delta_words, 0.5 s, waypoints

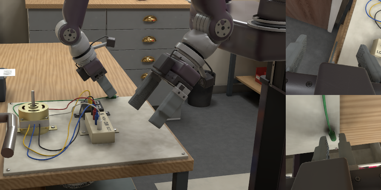R -85 432 1246, 52 83 19, -34 0 94, 21. L 19 325 819, -58 77 -26, -41 0 91, 94. Base. Camera 459, 1 33 94, 100 -4 0

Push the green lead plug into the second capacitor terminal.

R down 10 tipaway 0 close 21 L right 0
